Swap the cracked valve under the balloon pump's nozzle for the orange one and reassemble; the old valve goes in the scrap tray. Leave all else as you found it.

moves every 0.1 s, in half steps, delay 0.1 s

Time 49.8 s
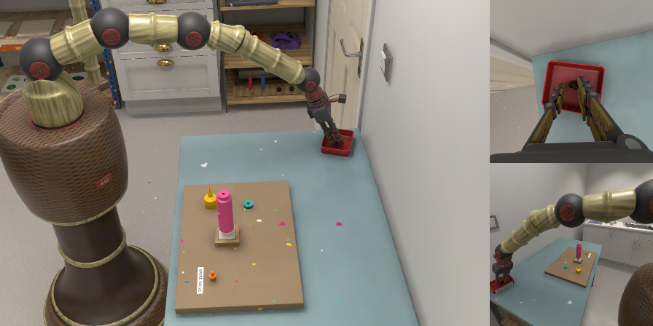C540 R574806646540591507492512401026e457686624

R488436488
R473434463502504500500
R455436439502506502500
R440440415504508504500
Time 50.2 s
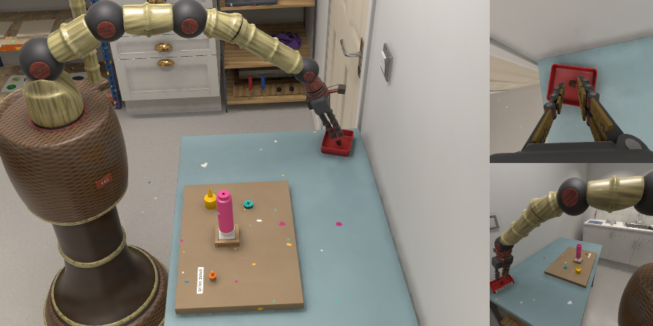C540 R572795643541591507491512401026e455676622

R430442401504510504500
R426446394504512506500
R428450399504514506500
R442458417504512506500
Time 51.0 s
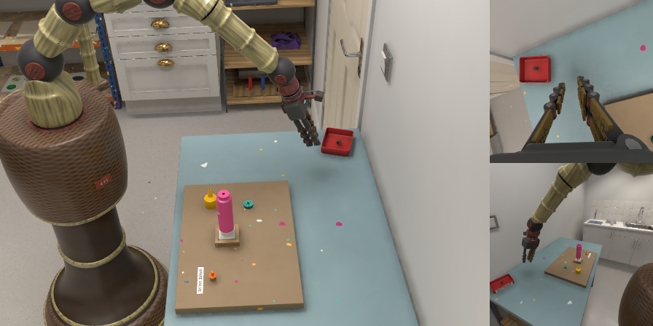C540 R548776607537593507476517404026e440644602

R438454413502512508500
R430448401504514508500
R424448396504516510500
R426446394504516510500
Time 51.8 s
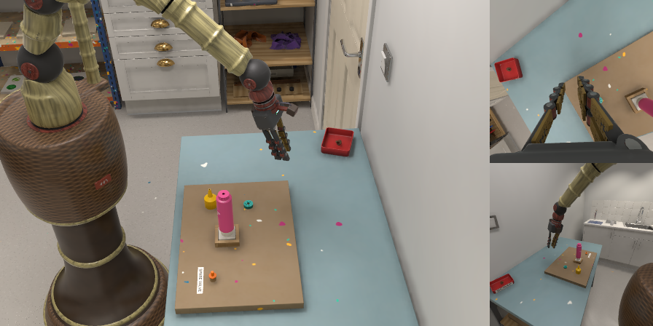C540 R523758569527596505455517412026e420631587

R424454390504520510500
R422464388504522510500
R422474388502522510500
R420484386502522510500
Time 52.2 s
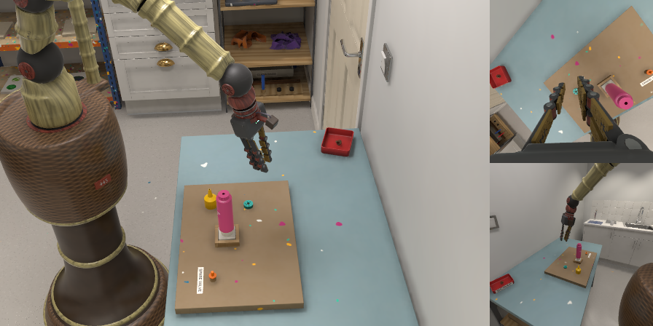C540 R505749544521598505440517422026e409625576

R420490386502524510500
R420496386502524510500
R422498388502524510500
R428500397500522508500
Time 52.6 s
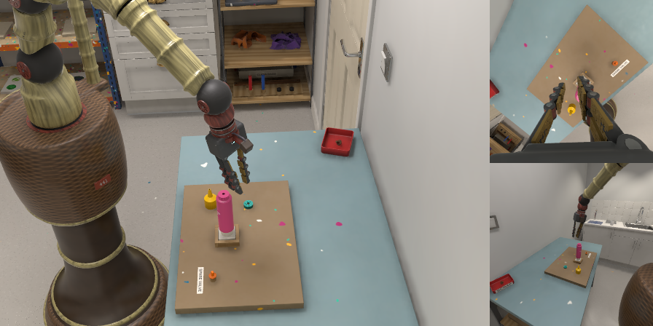C540 R492748523517599504429515432026e405624569

R436502411500518508500
R447510427498516510500
R455522437498514510500
R465538451498510508500
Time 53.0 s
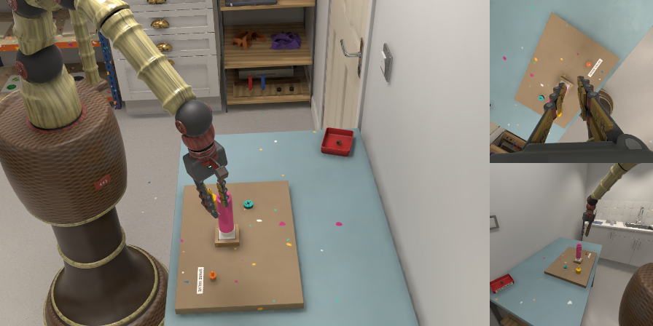C540 R478750503510599502418510443026e402627559

R473552461498508508500
R480566476498504508500
R488580488498502508500
R494600496498502506500
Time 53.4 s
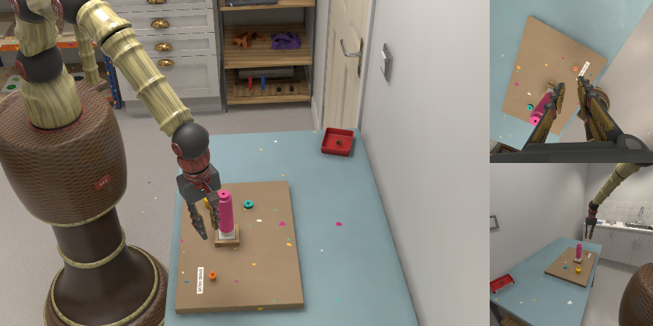C540 R473760496505600502415505447026e405632554

R496614500498500504500
R496610502498500504500
R498592502
R498564502498500502500
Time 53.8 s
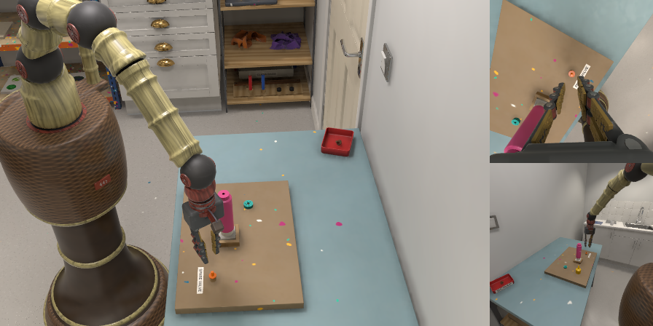C540 R473785495500600501415501448026e413648547

R496538502
R496514502
hold
R498498500
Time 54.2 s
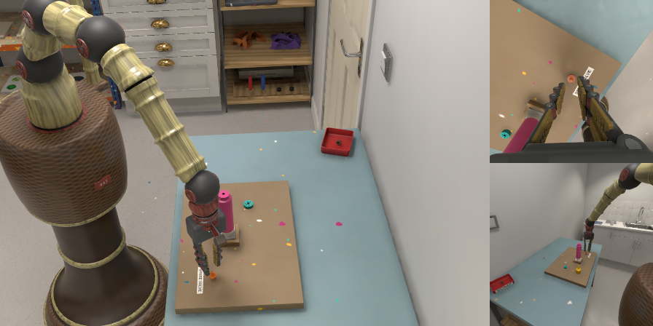C540 R473793495499600500415500448026e415652546

Re478552520
hold
hold
R496510500
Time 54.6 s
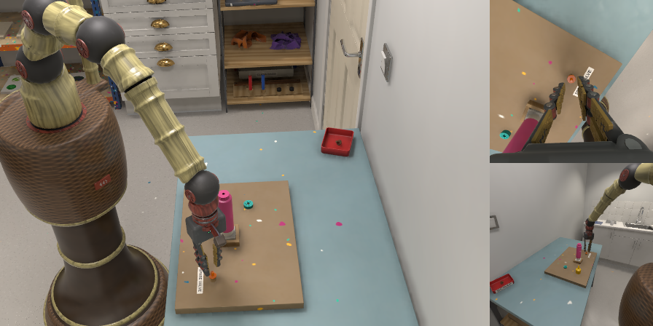C540 R473793495500600500415500448026e415652546

R496522500500500500480
R496526500
R498516498
R496508500
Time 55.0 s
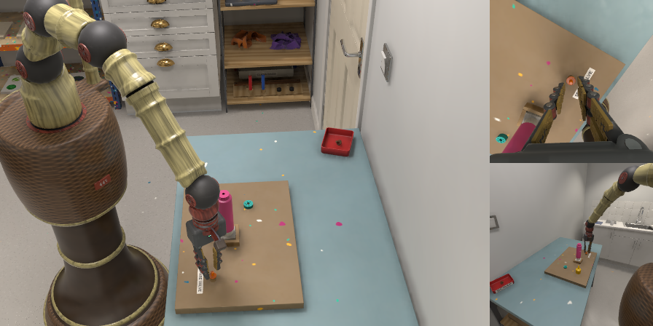C540 R473798495499600500415500448026e416655545

hold
hold
hold
hold
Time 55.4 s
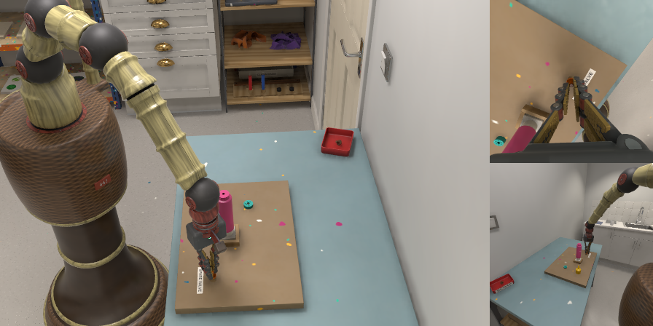C540 R472798495500600500415500448008e416656545

hold
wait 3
R500498502
hold
hold
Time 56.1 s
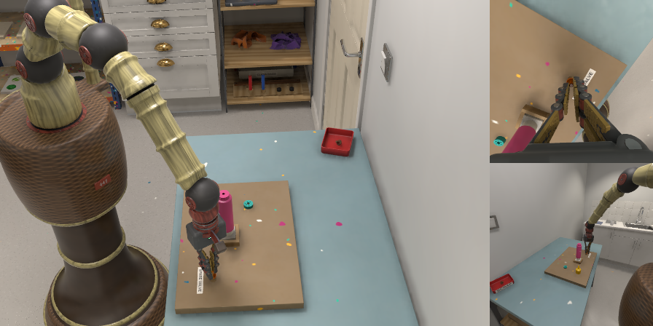C540 R473799495500600500415500448007e416656545

hold
R498484500
R496470500
R498444500
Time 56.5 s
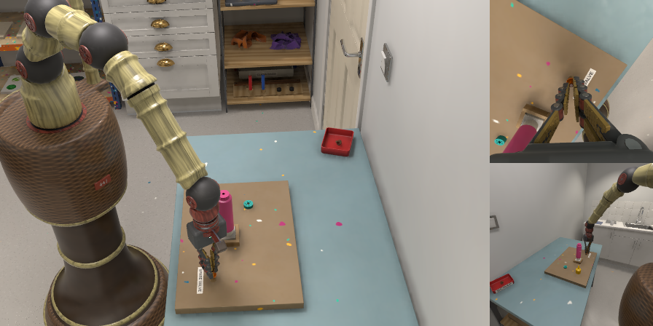C540 R473796495500600500415500448007e416654545

R496424500
R498392498
R498376500500500500500
R500374500
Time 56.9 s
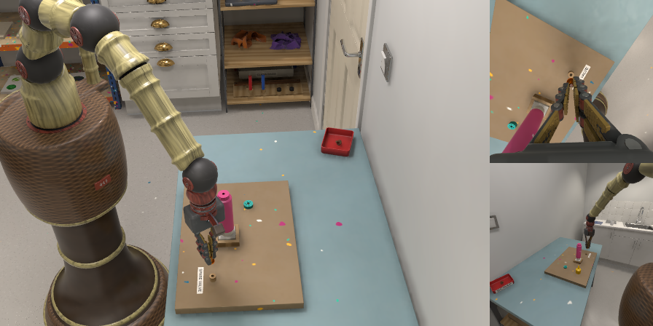C540 R473776495500600500415500448007e411641550

R498386504
R500404512
R504418522502496500500
R505434536502494500500
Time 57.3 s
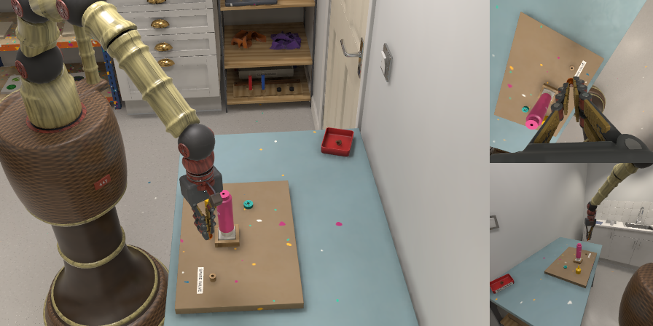C540 R473756497500600500415500447007e406630556

R509448550500492502500
R511466566500490502500
R514478578500486500500
R518490596502484500500
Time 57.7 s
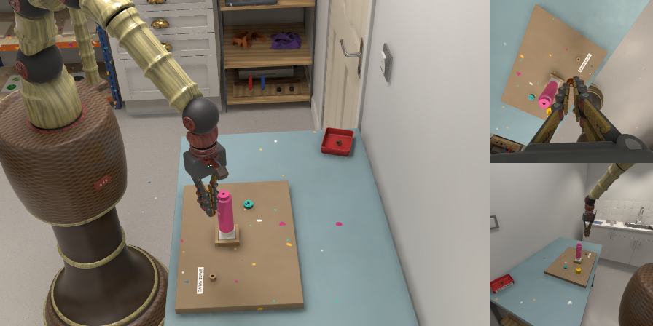C540 R475749508500600499419500442007e404625562

R522498606502482500500
R520510598502482500500
R514518578502484500500
R507522544
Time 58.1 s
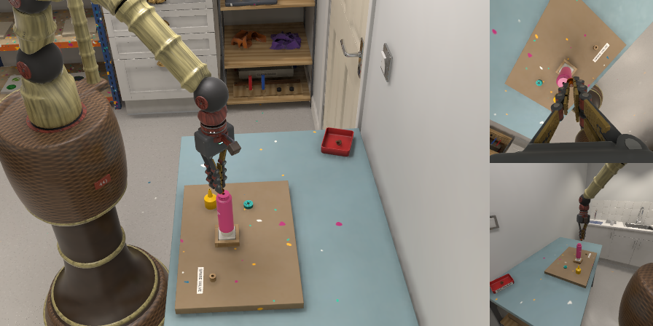C540 R480750529500600500427499432007e404621572

R500520518
R498510502500500498500
hold
hold
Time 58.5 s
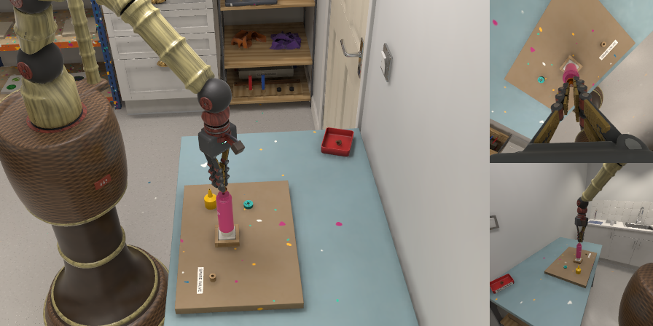C540 R481754532500600500429500430007e406622574

R496496502
R496498502
R496504500
R496508500
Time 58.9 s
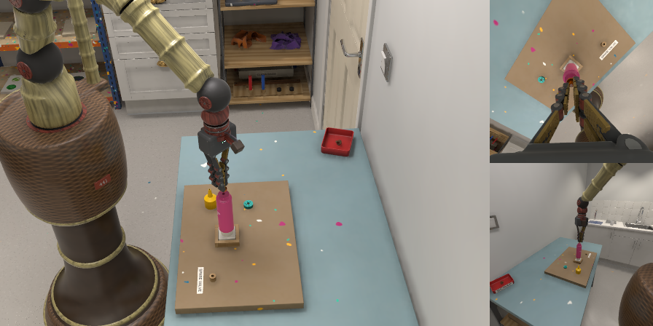C540 R481754533500600500428500430007e406622574

R496512500
R498512500
R496512500
R496508500
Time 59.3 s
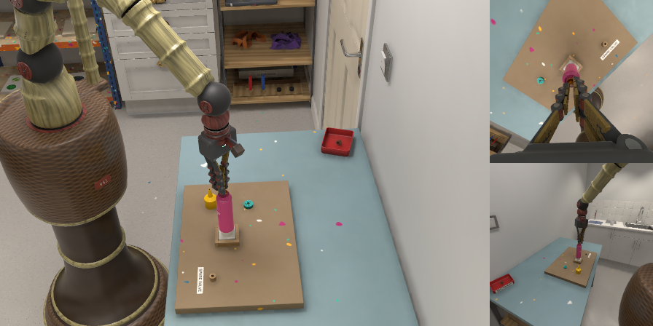C540 R481757533500600500428500430007e407624573

hold
hold
R498500500500500500518
hold
hold
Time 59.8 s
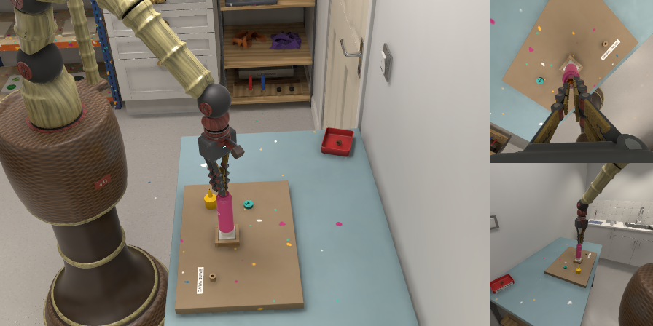C540 R481758533500600500428500430007e407624573

hold
R496496500
hold
hold
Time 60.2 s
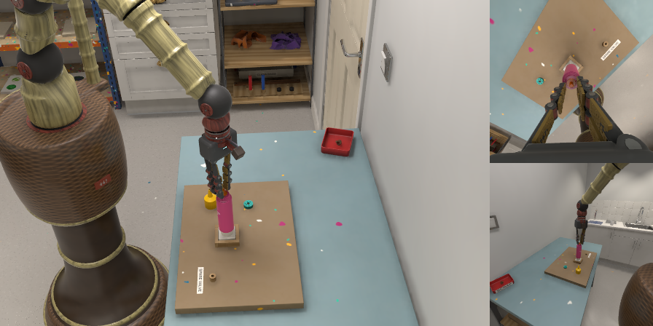C540 R481758533500600500428500430025e407624573

hold
hold
hold
R498484500
R498470500
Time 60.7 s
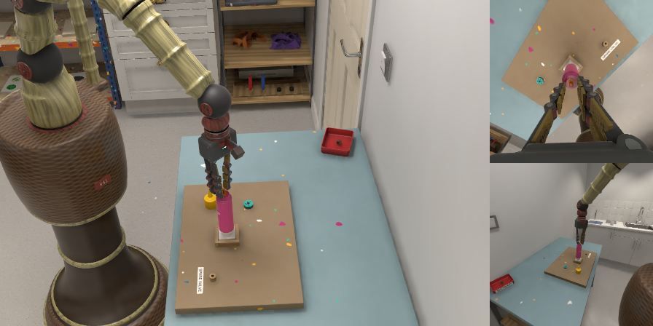C540 R481758533500600500428500430025e407624573

R498456502
R498456508500498500500
R511464528500494500500
R525476553502488500500
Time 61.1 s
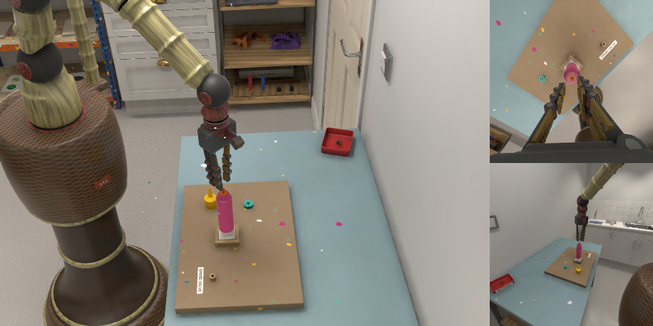C540 R482750535500600500430500429025e405620576

R538486577500482500500
R544494587500480500519
R542504585500482500500
R535512573502484500500
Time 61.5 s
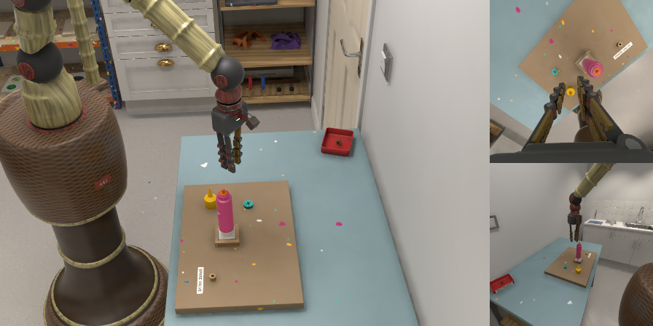C540 R491749552500600499440499420025e409620583

R527524559502486500500
R521536546502490498500
R515552534502492498500
R509568526
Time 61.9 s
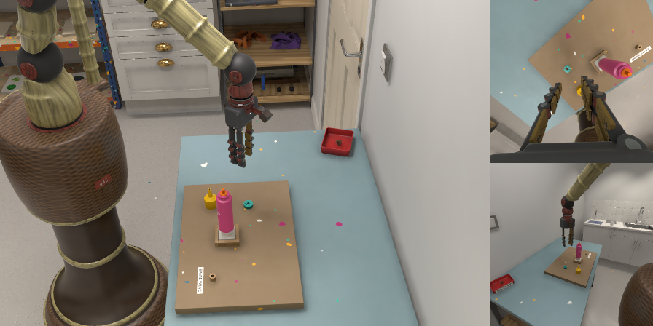C540 R496757563500600500446500416044e415625586

R504584514500498500500
R500598506
R496610502500498498500
R496614500
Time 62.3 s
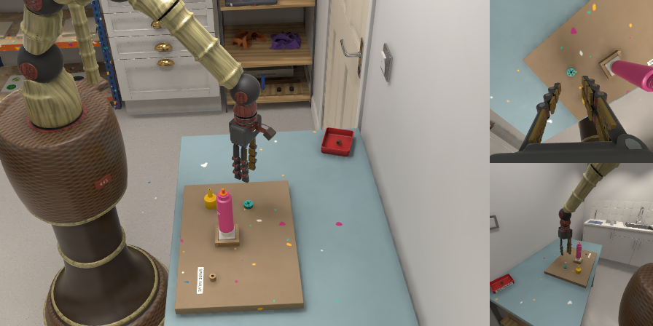C540 R497774565499600500447499415044e421632585

R496600500
R494580500
R496550500
R496528500
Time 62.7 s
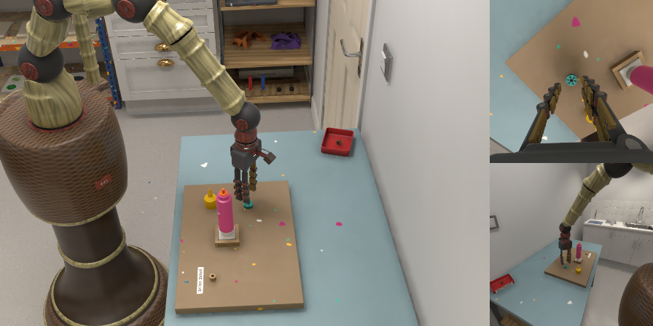C540 R497796565499600500448500415044e430647583

R498510500
hold
hold
hold
R498512498
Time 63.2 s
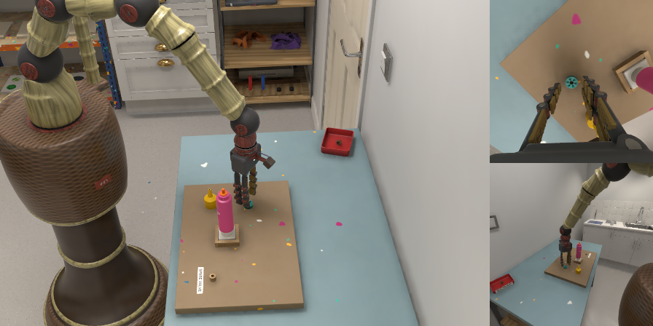C540 R497797565500600500448500415044e431648582

R498526498500500500481
R496530500
R498520500
R496508500
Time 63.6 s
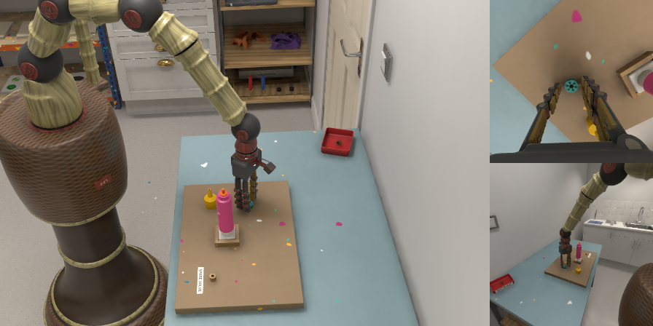C540 R497803565499600500448500415044e433651582

hold
R496496500
hold
hold
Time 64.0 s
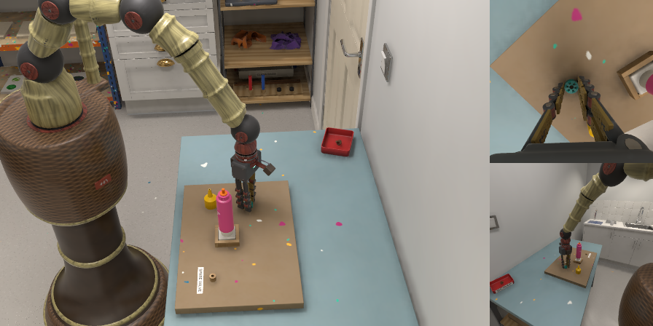C540 R497803565500600500448500415028e433652582

hold
R498482500
R498460500
R498424500
R496396500
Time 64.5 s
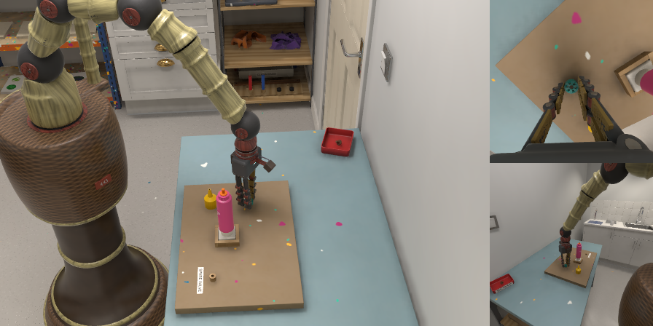C540 R497799565500600500448500415028e432650582

R498374500
R498370500
R498374498
R498384496
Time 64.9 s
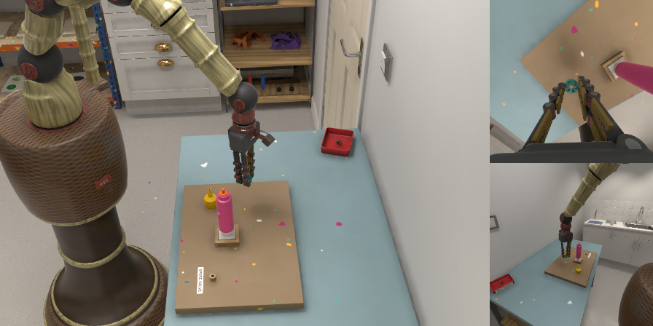C540 R497771565501600500448500415028e421631585

R494402490500502502500
R490416482500504502500
R481434468502508502500
R477446456502510500500
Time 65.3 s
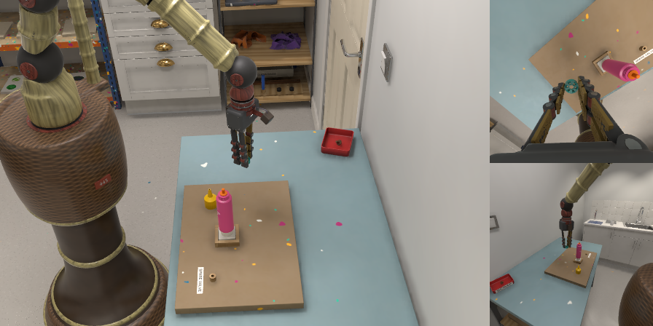C540 R496753561500600500445500416028e413623585

R469462441500512500500
R465474431500514500500
R458490417500518500500
R454498409500520500500
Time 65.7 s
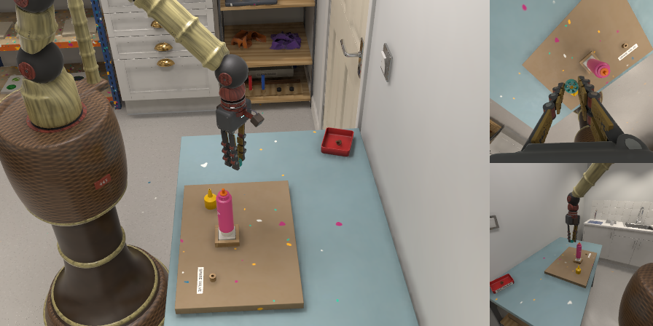C540 R490748549500600500438501421028e409620582

R456506415498518502500
R465512433498514502500
R479516462498508500500
R488516484
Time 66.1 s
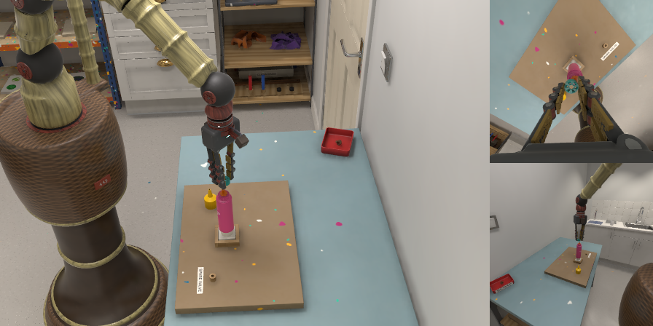C540 R483751532500600500429500429028e407621573

R494510496
hold
R496496500500502500500
R496496500
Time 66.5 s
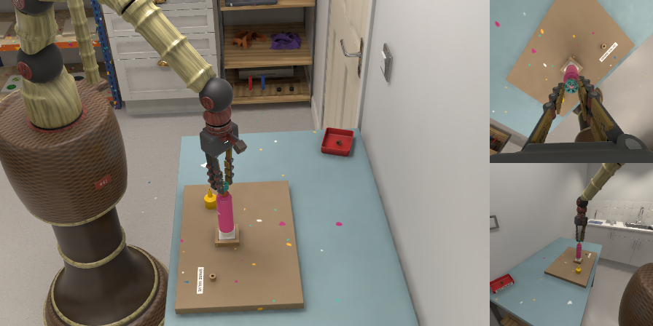C540 R482753532500600500429500430028e407622573

R496496500500500500500
R496498500
R498504500
R496512500
R496516500
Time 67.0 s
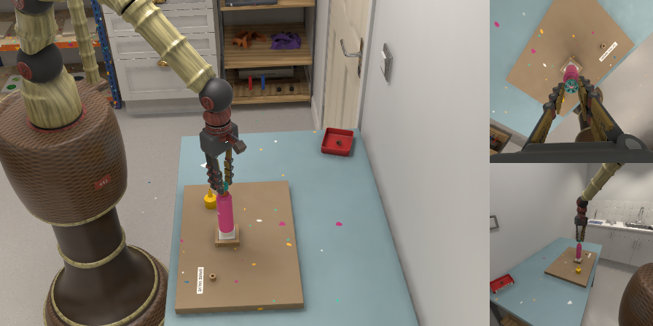C540 R482753532500600500429500430028e407622573

R496516500
R498514500
R498512500
hold
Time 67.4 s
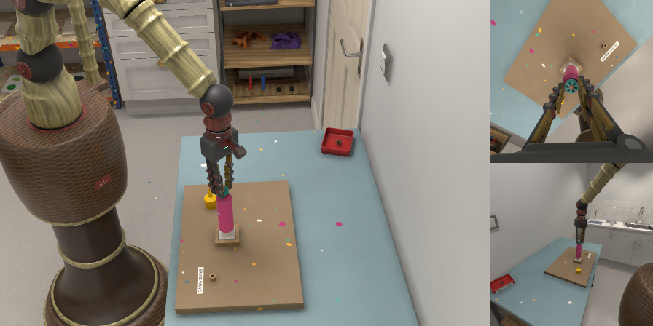C540 R482757532500600500429500430028e409624572

R496500500
hold
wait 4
R496498498
hold
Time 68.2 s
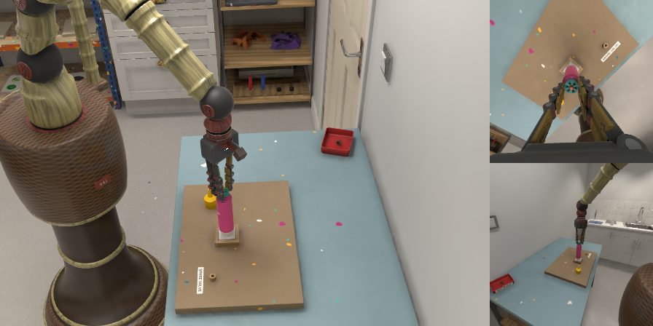C540 R482758532500600500429500430028e409624572

hold
hold
R498498500500500500516
hold
hold
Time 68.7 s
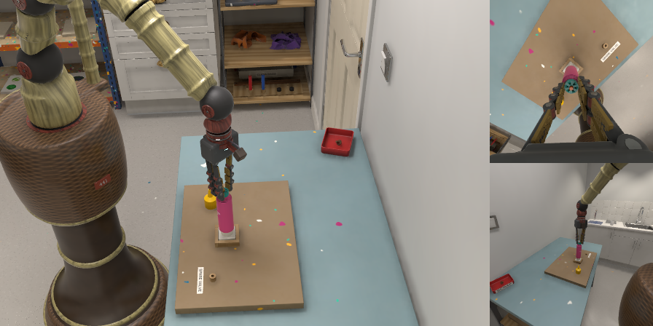C540 R482758531500600500429500430028e409624571

hold
hold
hold
hold
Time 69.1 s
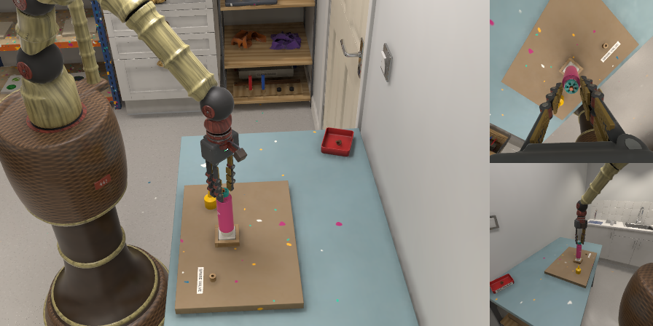C540 R482759531500600500429500430041e409625571

hold
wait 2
R496484500
R496470500
R496456502
